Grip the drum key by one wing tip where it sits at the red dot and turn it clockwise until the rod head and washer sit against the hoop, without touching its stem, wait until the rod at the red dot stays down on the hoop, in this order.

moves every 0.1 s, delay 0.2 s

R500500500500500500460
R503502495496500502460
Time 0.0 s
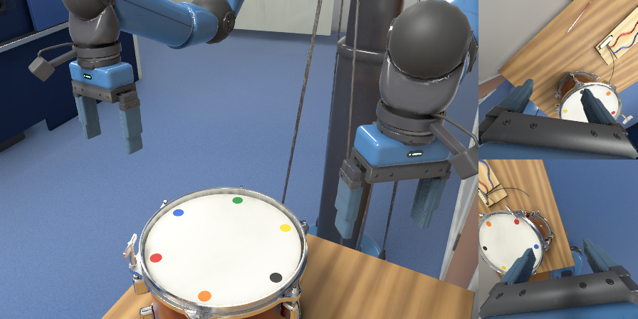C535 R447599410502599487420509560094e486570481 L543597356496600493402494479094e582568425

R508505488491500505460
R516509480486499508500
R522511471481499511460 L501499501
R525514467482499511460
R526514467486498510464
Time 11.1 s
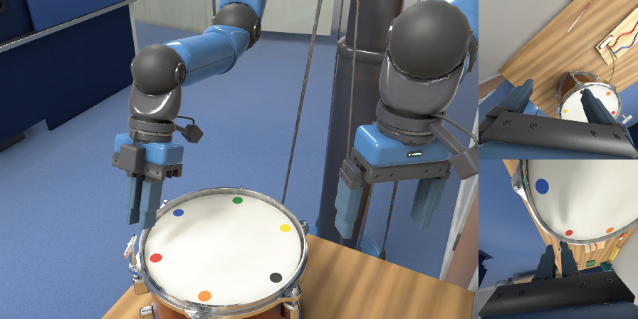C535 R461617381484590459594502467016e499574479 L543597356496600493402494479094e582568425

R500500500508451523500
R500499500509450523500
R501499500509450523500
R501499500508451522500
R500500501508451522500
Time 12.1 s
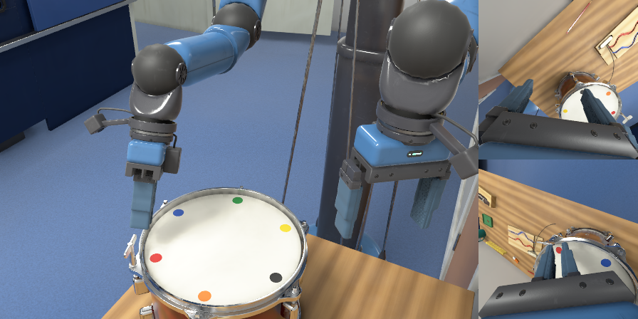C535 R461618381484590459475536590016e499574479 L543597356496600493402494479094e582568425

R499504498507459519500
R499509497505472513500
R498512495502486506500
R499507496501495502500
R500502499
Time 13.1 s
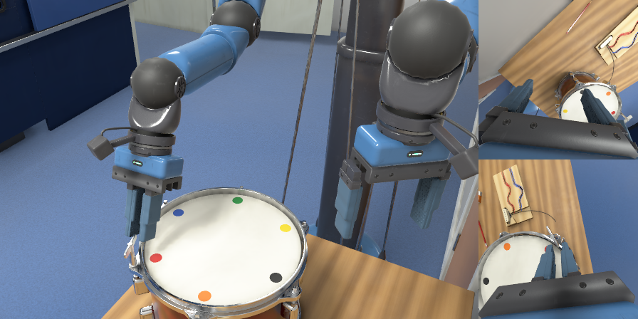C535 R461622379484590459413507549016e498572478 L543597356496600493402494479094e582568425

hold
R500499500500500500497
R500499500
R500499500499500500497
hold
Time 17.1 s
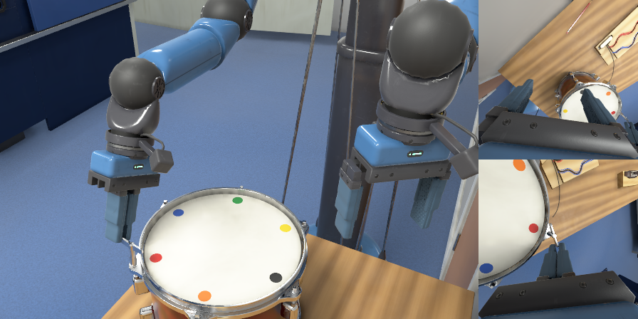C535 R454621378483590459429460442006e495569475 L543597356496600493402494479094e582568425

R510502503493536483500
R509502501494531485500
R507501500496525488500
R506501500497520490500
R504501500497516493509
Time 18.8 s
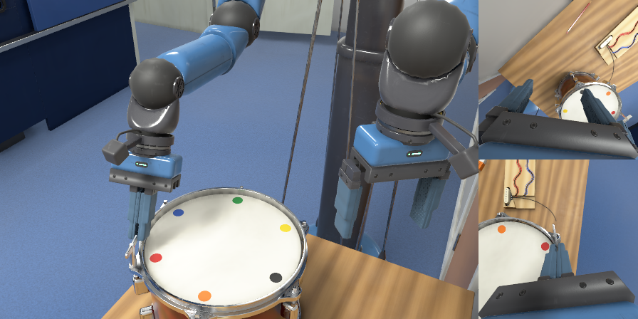C535 R460622379484590459402492520004e498572478 L543597356496600493402494479094e582568425

R501500500500500500540
R500499500500500500540
R500499500500500500540
R500500501500500500540
R500500501500500500530
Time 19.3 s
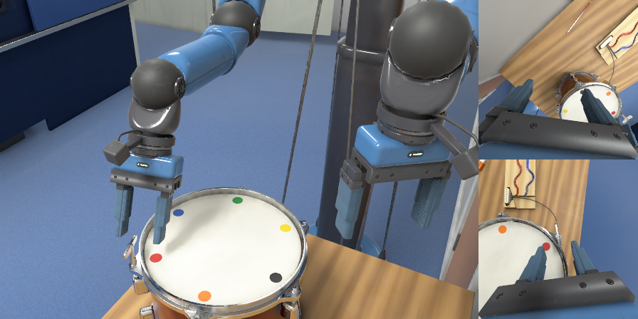C535 R461622379484590459402492521064e498572477 L543597356496600493402494479094e582568425

hold
hold
hold
R500498500
R500491501
R501484502499499500500
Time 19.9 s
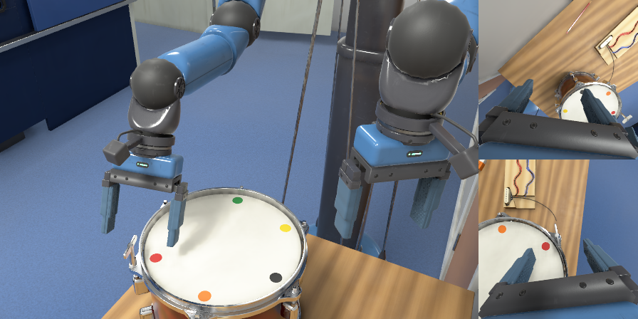C535 R461622379484590459402492521094e498572478 L543597356496600493402494479094e582568425

R503478507499498501500
R504474513499498502500
R506473517499497502500
R507476519498496502500
R506480518498496503500
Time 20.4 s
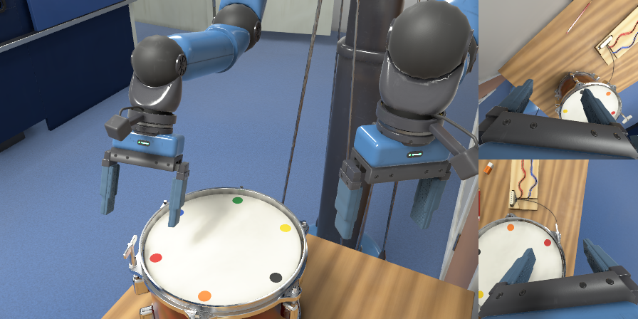C535 R462611383484589457402491518094e500577482 L543597356496600493402494479094e582568425

R506484517499497503500
R505488515499497502500
R504493511499498501500
R502497506500499501500
hold
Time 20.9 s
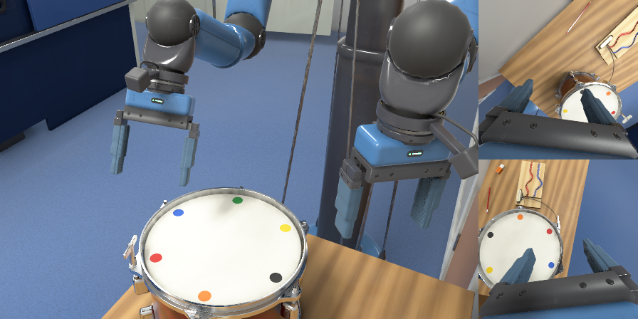C535 R465602392483587453402487512094e502582489 L543597356496600493402494479094e582568425

R500499500
hold
hold
hold
hold
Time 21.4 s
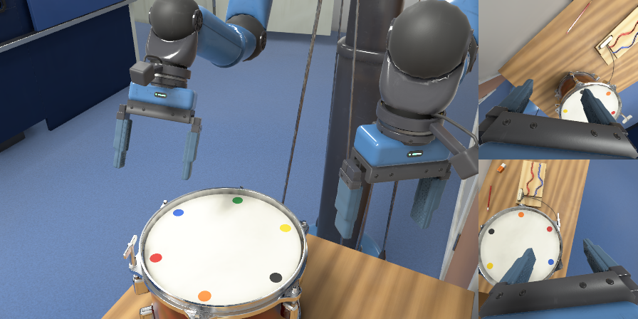C535 R466602393482587454402486511094e502582489 L543597356496600493402494479094e582568425

hold
hold
hold
hold
hold
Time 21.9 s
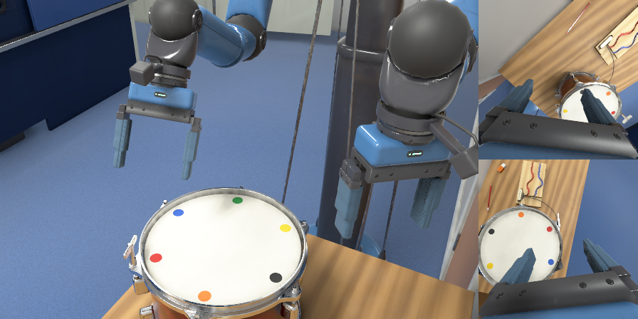C535 R466602393482587454402486511094e502582489 L543597356496600493402494479094e582568425

hold
hold
hold
hold
hold
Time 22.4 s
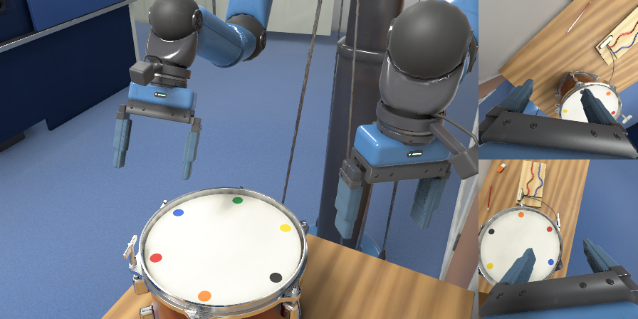C535 R466602393482587453402486511094e502582489 L543597356496600493402494479094e582568425

hold
hold
hold
hold
hold
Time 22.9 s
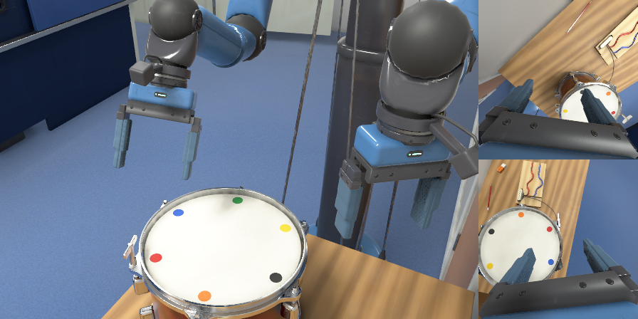C535 R466602393482587454402486511094e502582489 L543597356496600493402494479094e582568425

hold
hold
hold
hold
hold
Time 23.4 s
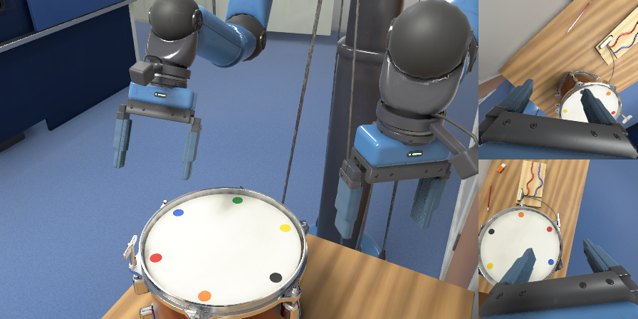C535 R466602393482587454402486511094e502582489 L543597356496600493402494479094e582568425

hold
hold
hold
hold
hold
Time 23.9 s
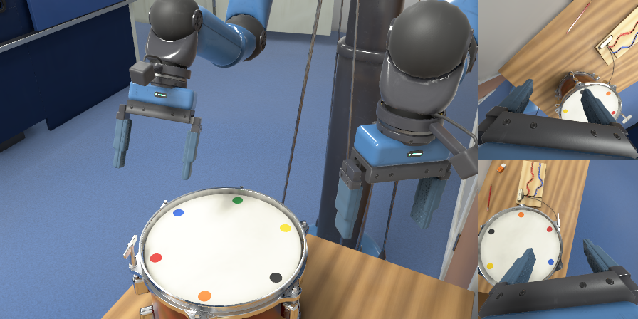C535 R466602393482587454402486511094e502582489 L543597356496600493402494479094e582568425

hold
hold
hold
hold
hold
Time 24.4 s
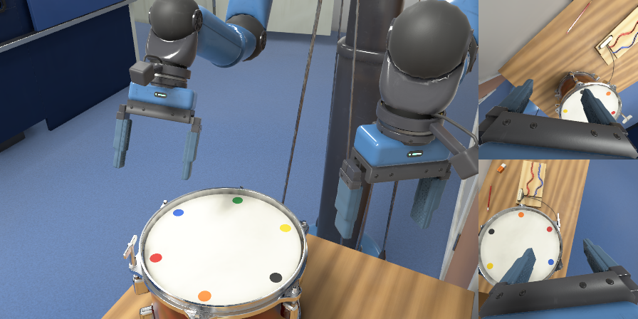C535 R466602393482587454402486511094e502582489 L543597356496600493402494479094e582568425

hold
hold
hold
hold
hold
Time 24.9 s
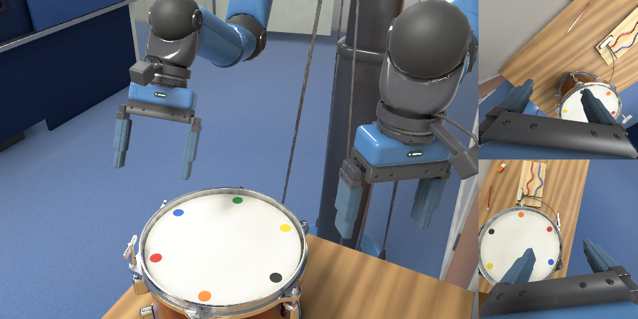C535 R466602393482587454402486511094e502582489 L543597356496600493402494479094e582568425

hold
hold
hold
hold
hold
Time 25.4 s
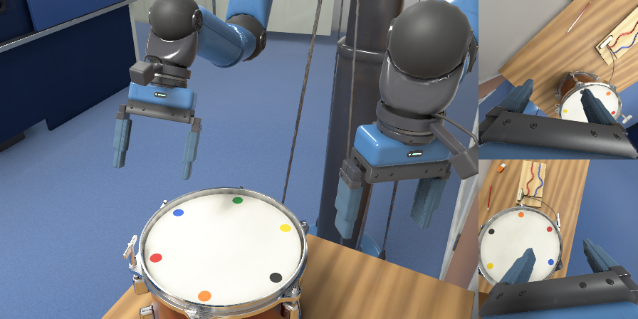C535 R466602393482587454402486511094e502582489 L543597356496600493402494479094e582568425

hold
hold
hold
hold
hold
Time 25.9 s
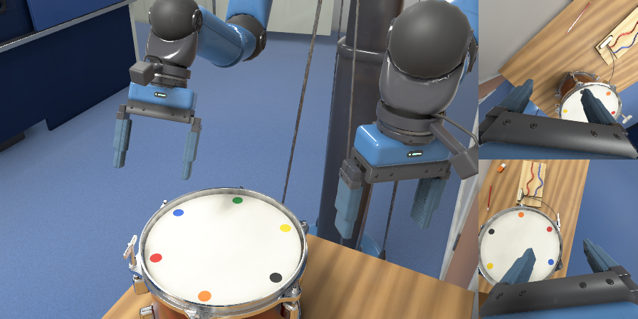C535 R466602393482587454402486511094e502582489 L543597356496600493402494479094e582568425

done
